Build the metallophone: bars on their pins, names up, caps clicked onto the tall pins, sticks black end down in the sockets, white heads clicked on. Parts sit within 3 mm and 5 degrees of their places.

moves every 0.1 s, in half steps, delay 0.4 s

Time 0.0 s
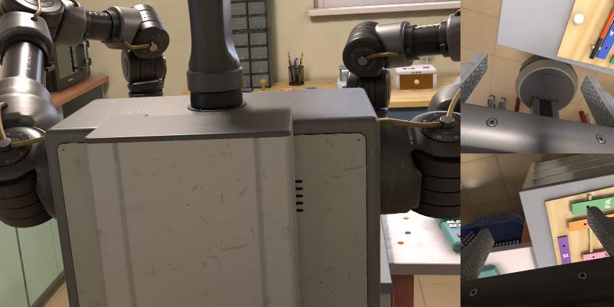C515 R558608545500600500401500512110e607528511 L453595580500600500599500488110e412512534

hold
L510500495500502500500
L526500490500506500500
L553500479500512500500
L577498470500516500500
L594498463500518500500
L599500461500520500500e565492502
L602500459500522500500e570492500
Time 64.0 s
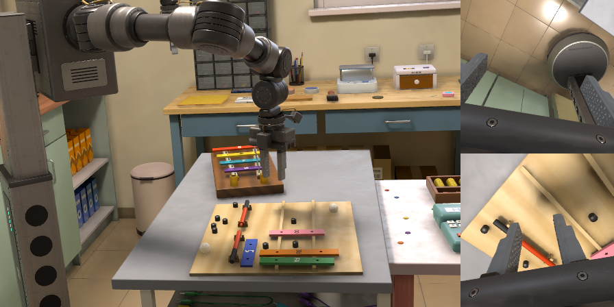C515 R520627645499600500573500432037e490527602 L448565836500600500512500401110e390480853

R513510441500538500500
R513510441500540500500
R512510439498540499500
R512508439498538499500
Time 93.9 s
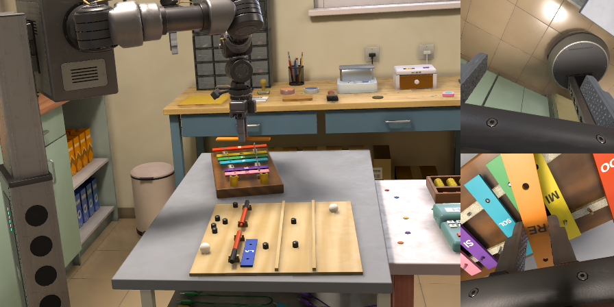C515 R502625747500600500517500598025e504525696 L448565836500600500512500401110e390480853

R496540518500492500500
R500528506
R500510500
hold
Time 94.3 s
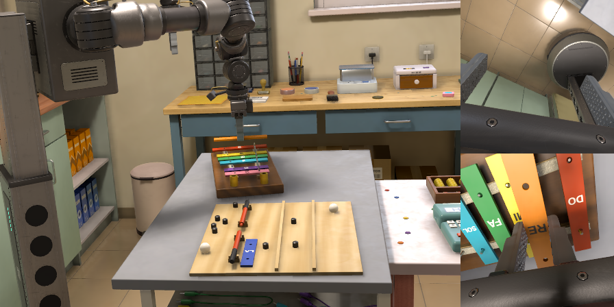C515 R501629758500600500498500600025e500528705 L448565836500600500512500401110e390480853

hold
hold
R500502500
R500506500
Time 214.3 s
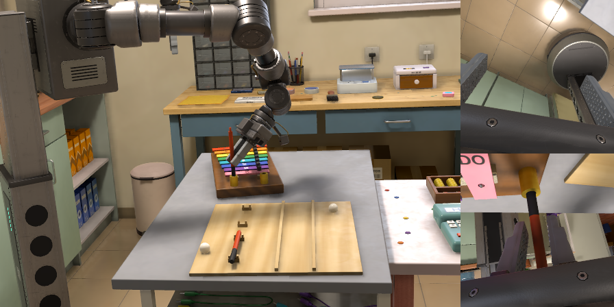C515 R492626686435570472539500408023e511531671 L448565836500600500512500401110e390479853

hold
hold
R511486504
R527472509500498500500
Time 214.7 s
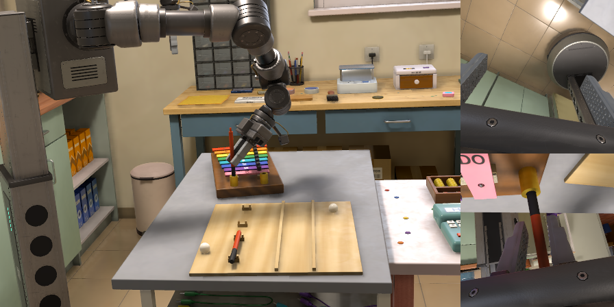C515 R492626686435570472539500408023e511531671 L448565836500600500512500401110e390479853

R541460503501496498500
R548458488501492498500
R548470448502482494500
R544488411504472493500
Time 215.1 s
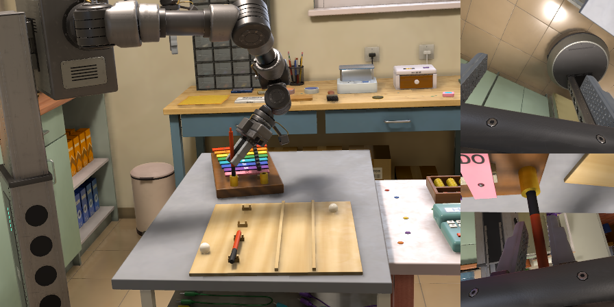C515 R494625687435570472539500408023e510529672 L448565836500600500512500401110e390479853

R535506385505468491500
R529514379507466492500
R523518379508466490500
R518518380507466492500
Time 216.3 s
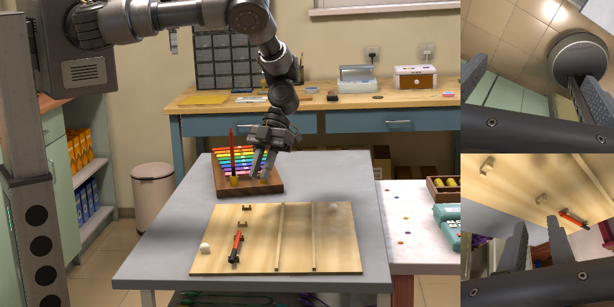C515 R508625634466582454581501442023e507519634 L448565836500600500512500401110e390479853

R461520393509470497500e403540359
R462520397508470496500e390542372 Le501502498
R463524406509472497500e389538390 Le503502499
R467524415507474498500e396526413
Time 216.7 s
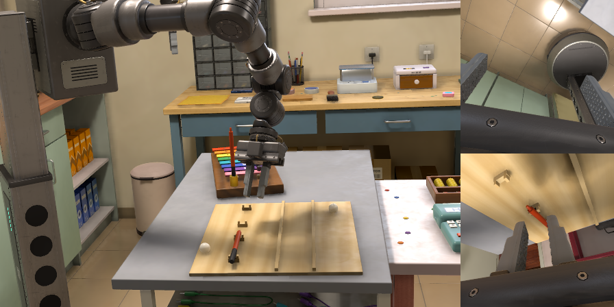C515 R504628614479586453591500459023e499521615 L448565836500600500512500401110e390479853

R475530435504482499500e428516445
R485532457503488499500
R495522482
hold
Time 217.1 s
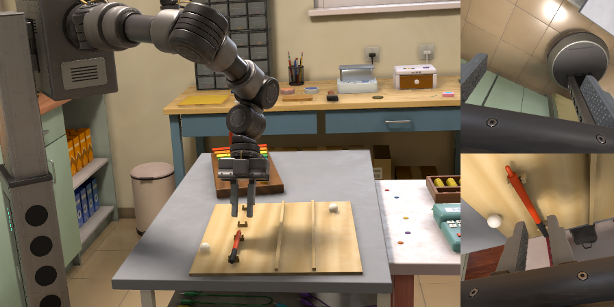C515 R496633592491590457598500480023e473530585 L448564836500600500512500401110e390479853

hold
hold
hold
R498500499
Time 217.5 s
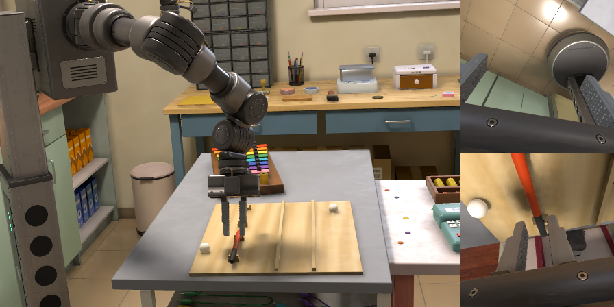C515 R493638584495590458599500488023e469531582 L448565836500600500512500401110e390479854

hold
R498500499
R498500499
hold
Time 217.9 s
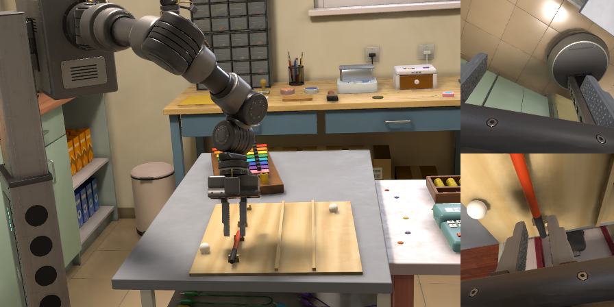C515 R493638584495590458599500488023e469531582 L448565836500600500512500401110e390479854

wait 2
R500514500
R500526500
R499534502
R499532502e510514509
R500528500
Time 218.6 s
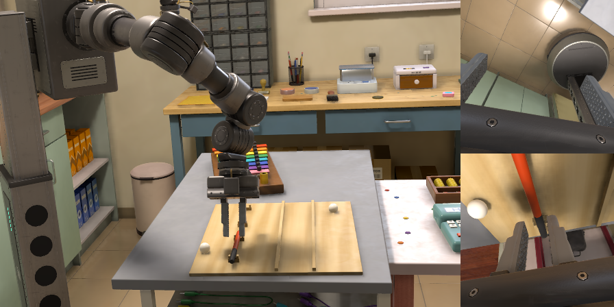C515 R492638584495590458599500488023e469531582 L448565836500600500512500401110e390479854

R498524499
R502514501
hold
hold
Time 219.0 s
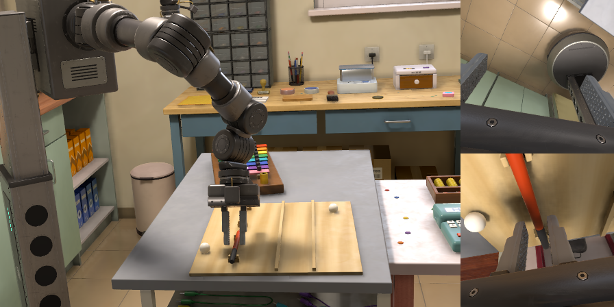C515 R492644584495590458599500488023e472533584 L448565836500600500512500401110e390479854

R499500502500500500476
hold
hold
hold
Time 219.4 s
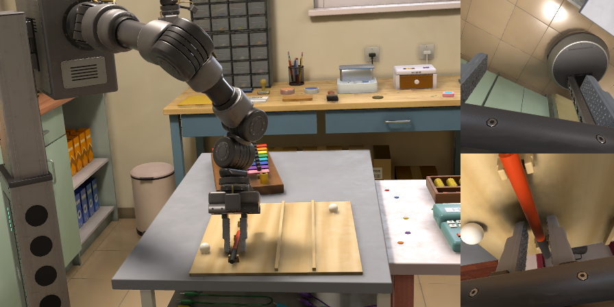C515 R492647584495590458599500488023e473535585 L448565836500600500512500401110e390479854

hold
hold
hold
hold
hold
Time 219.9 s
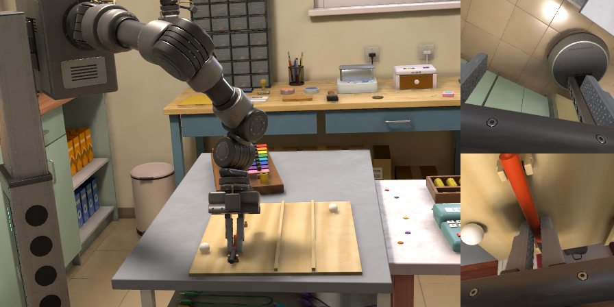C515 R492647584494590457599500488010e473535586 L448565836500600500512500401110e390479854

hold
R502498501
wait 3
R500480500
R500462506504500499500
R505446531513500498500
R511444558524500497500
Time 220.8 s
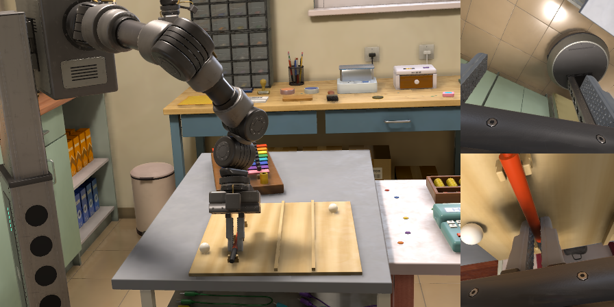C515 R493647584495590458599500488009e473535586 L448565836500600500512500401110e390479854

R514452578533500496500
R516464587537500497500
R518474592539500496500
R520480593539500496500
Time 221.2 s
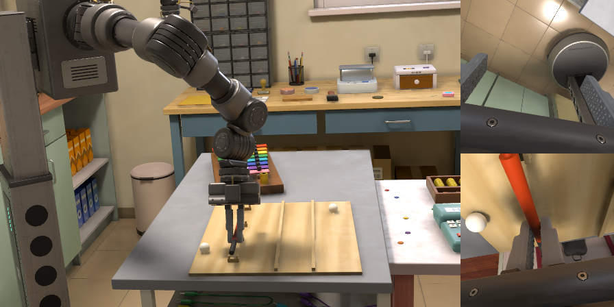C515 R493639588496593463599500488009e467531581 L448565836500600500512500401110e390479854

R518482592539500496500
R520482595539500496500
R520480595539500496500
R520480595539500496500
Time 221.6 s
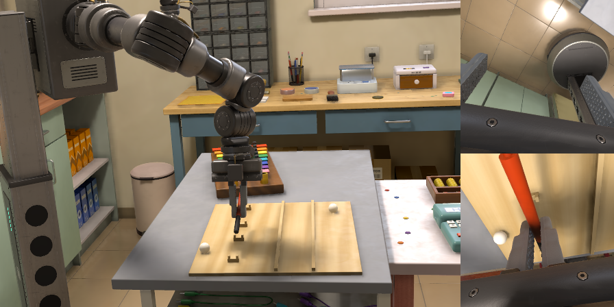C515 R497632605498599487599500488009e463529578 L448565836500600500512500401110e390479854

R518480594542500495500
R518480594542500495500
R518478592540500494500
R518478592539500496500
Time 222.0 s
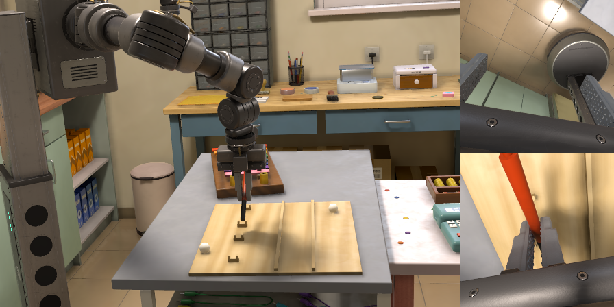C515 R500629621501600510599500488009e462529578 L448565836500600500512500401110e390479854

R518478594541500497500
R518478592541500497500
R518476592540500494500
R519476590539500496500
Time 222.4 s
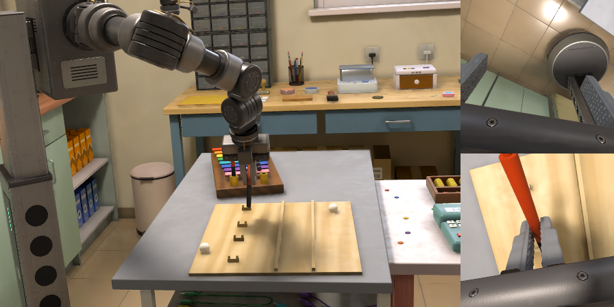C515 R504625640505593536599500488009e462529578 L448564836500600500512500401110e390479854

R519476590539500496500
R519476590539502496500
R518478586537502495500
R516480579535500495500e539516529
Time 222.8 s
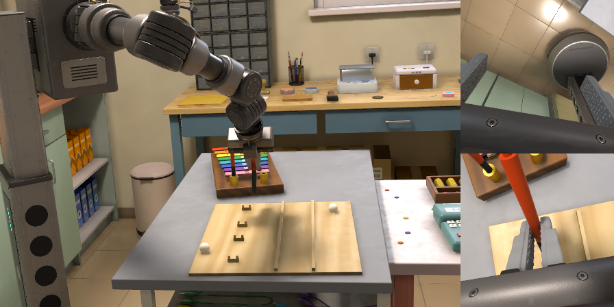C515 R508620658507580559599500488009e465530580 L448565836500600500512500401110e390479854

R513486571533500496500
R514492561528502497500
R509508545521502499500
R507518532513500498500
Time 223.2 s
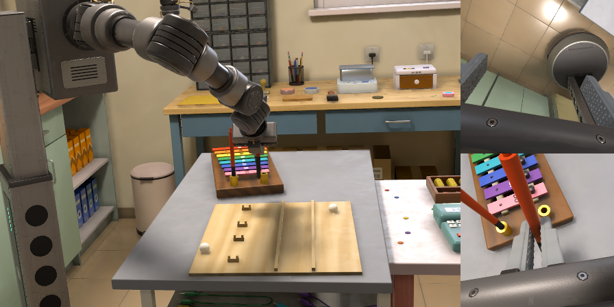C515 R512615676509562578599500488009e471533584 L448565836500600500512500401110e390479854

R501516515507500498500
hold
hold
hold
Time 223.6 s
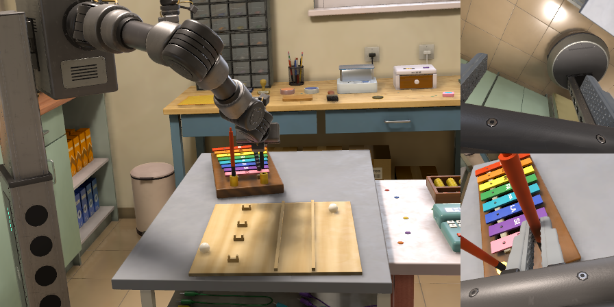C515 R515614689511544589599501488009e480538592 L448565836500600500512500401110e390479854

R502502501
R503506503
R501514503
R500520500
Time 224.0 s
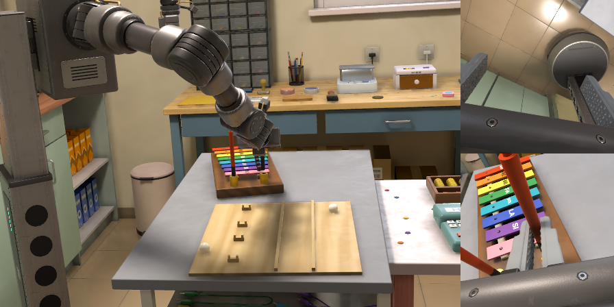C515 R515616690511542590599500488009e480539592 L448565836500600500512500401110e390479854

R498522499
R500522500
R500524500
R500524500
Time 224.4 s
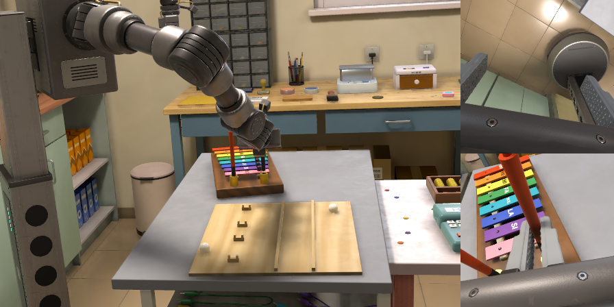C515 R515617691511542590599500488009e481540594 L448565836500600500512500401110e390479854

R500522500
R498520499
R498514499
hold
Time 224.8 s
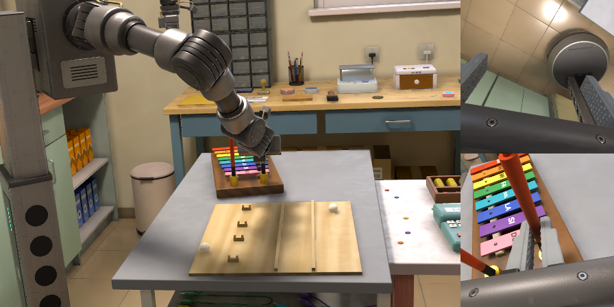C515 R515622690511542590599500488009e482543595 L448565836500600500512500401110e390479854

hold
R500502500499500502514
hold
R500500500500500500500
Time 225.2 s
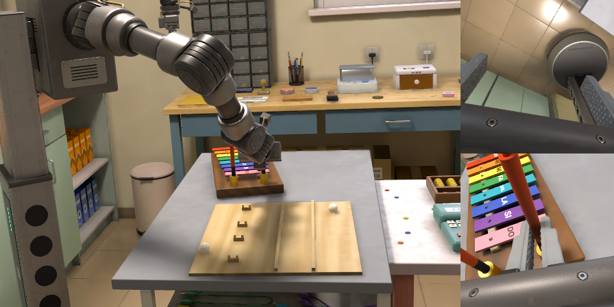C515 R515625690511542590599500488009e483545596 L448565836500600500512500401110e390479854

hold
hold
hold
hold
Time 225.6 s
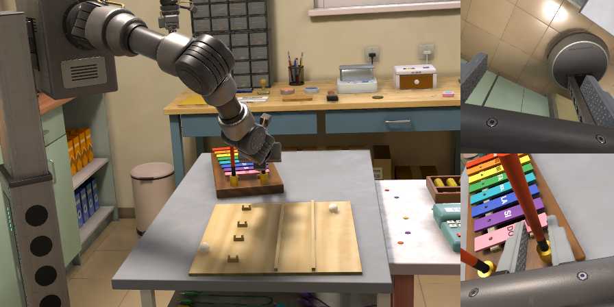C515 R515626690511543590599500488023e483545597 L448565836500600500512500401110e390479854

hold
hold
hold
hold
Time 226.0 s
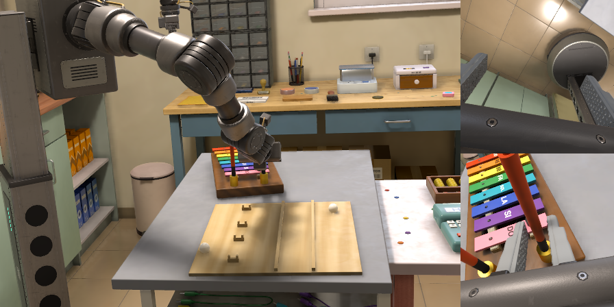C515 R515626690511543590599500488023e483545597 L448565836500600500512500401110e390479854

hold
hold
hold
hold
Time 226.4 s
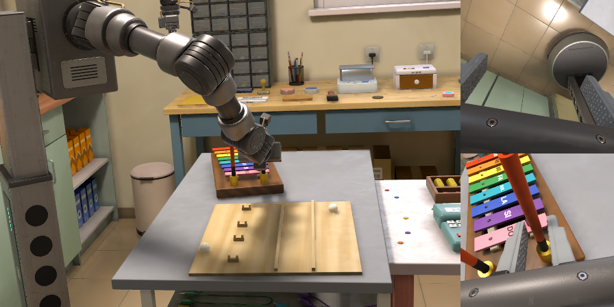C515 R515626690511543590599500488023e483545596 L448565836500600500512500401110e390479854

hold
R499498497
R499492485
R497484465500500500511
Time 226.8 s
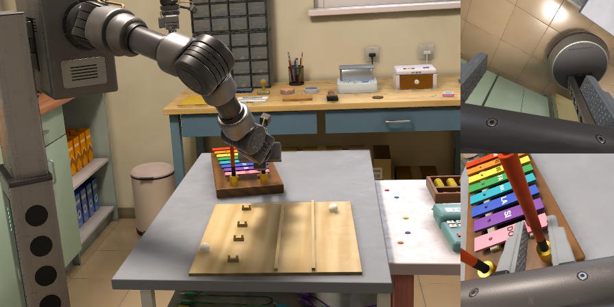C515 R515626690511543590599500488023e483545596 L448565836500600500512500401110e390479854

R499478445496500501500
R505476432491500501500
R521486429480500502500
R537500432470500503500
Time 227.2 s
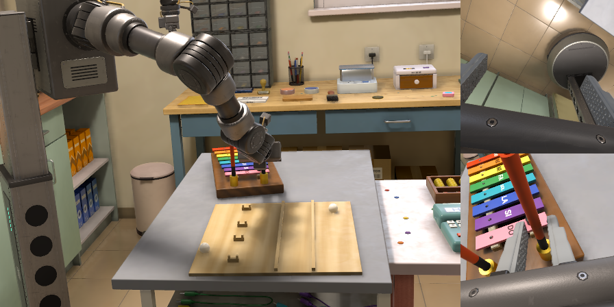C515 R515624687511543590599500488026e481543594 L448565836500600500512500401110e390479854

R546508441463498505500
R551514447460500506500
R552516452458500505500
R553518454459500503500
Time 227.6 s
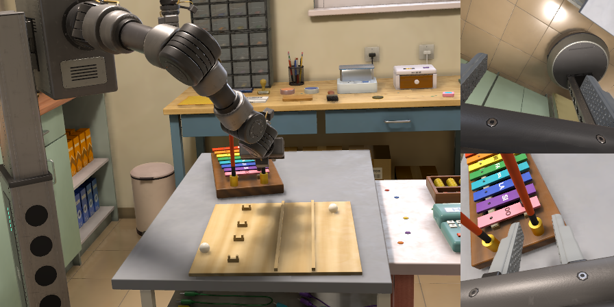C515 R517621675511551586599500488034e476538589 L447564836500600500512500401110e390479854

R553516454461500504500e539480534
R550518455461500504500e546484540
R553516454459500503500e548486545
R551518453458498505500e548490553
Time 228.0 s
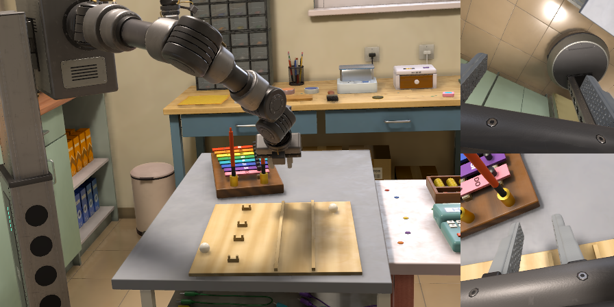C515 R528624664508574567599500488034e479533590 L448565836500600500512500401110e390479854

R553516454458500505500e551484563
R551516453459500503500e554486566
R550516455459500503500e550490573
R548516457461500504500e545504574
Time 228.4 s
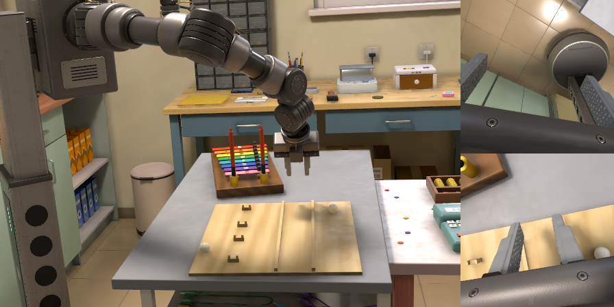C515 R537627655506588548599500488034e485531596 L448565836500600500512500401110e390479854

R545520458463500505500e544514577
R541524463467500504500e538520578
R533530471474498502500
R521534482481498500500
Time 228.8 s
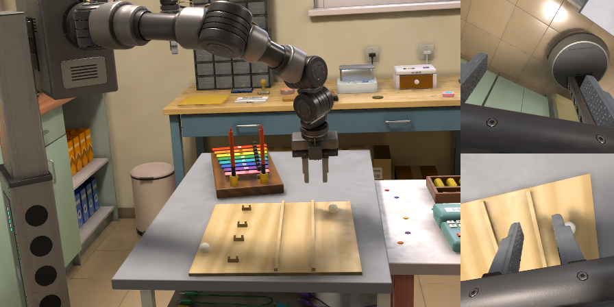C515 R548631645502598519599500488034e497529612 L448565836500600500512500401110e390479854

R508526490
R503510497
hold
hold
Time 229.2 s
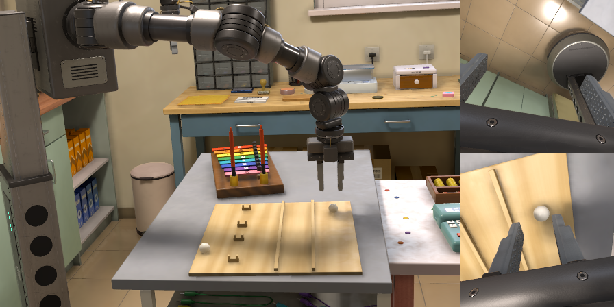C515 R555636639500600501599500489034e504533625 L448565836500600500512500401110e391479854

hold
R499516502
R498532499
R498540499
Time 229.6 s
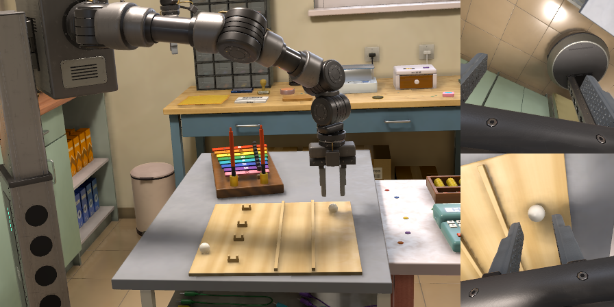C515 R555637638500600500599500489034e504534626 L448564836500600500512500401110e390479854

R498538499500502500500
R499534502
R500530500
R500516500
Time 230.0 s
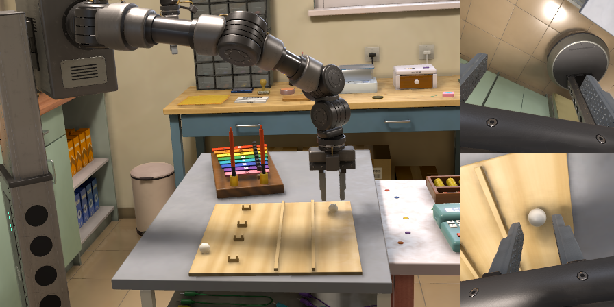C515 R555642638500600500599500489034e504537628 L448565836500600500512500401110e390479854

R500506500
hold
R500500500500500500477
hold
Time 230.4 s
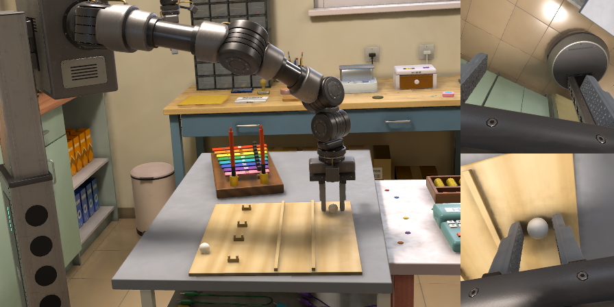C515 R555648638500600500599500488034e505541630 L448565836500600500512500401110e390479854

hold
hold
hold
hold
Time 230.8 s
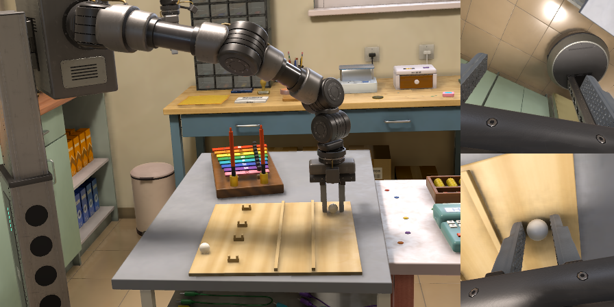C515 R555648639500600500599500488021e505542631 L448565836500600500512500401110e390479854

R498480499
R497458503
R485432520
R466422539
R452418556
R445422564
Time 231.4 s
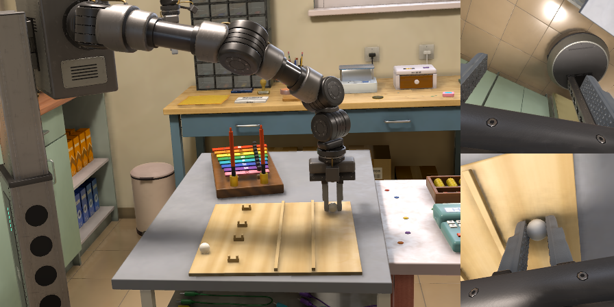C515 R555646639500600500599500488021e504541630 L448565836500600500512500401110e390479854

R441426571
R440430573
R440432575
R437434576
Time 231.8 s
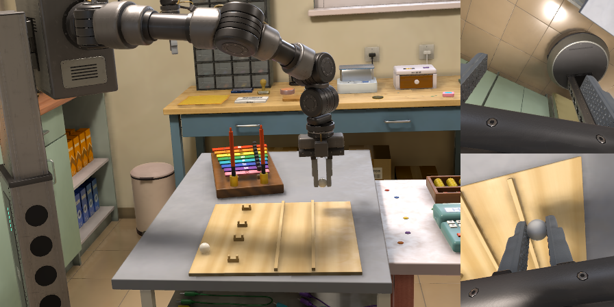C515 R548631647501600500599499488021e503530622 L448565836500600500512500401110e391479854

R435434576e505462516
R437434578e508460526
R437436576e510460533
R440442573e510454539
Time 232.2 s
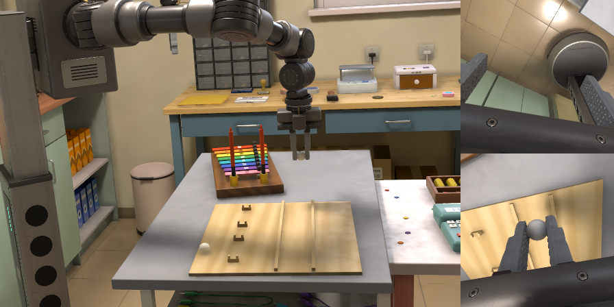C515 R535615663501600500599499488021e501520619 L448565836500600500512500401110e391479854

R445450566e509452543
R451460560e509462543
R462482546
R472500533
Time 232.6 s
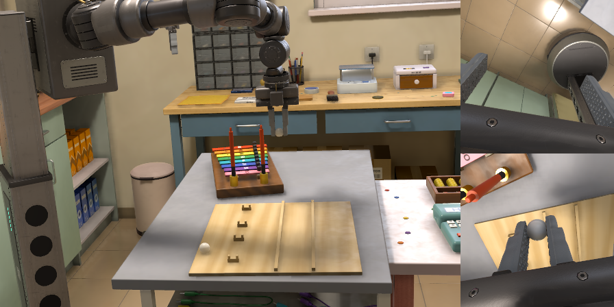C515 R525604676501600500599499488021e503514623 L448565836500600500512500401110e391479854

R486508517
hold
hold
hold
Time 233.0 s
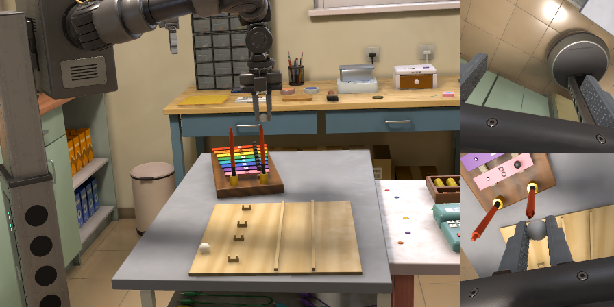C515 R515598688500600500599500488021e505507632 L447565836500600500512500401110e390479854

hold
R500504500
R501508498
R501512498
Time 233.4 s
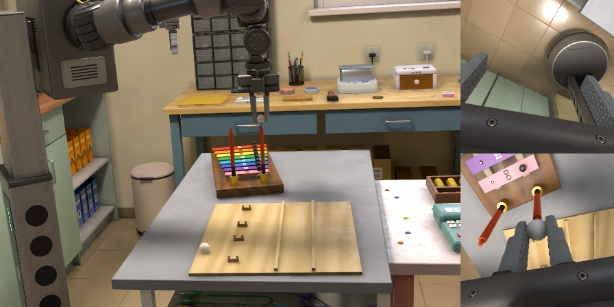C515 R515599688500600500599500488021e505508633 L448565836500600500512500401110e390479854

R501516498
R498520499
R498520499
R498524499
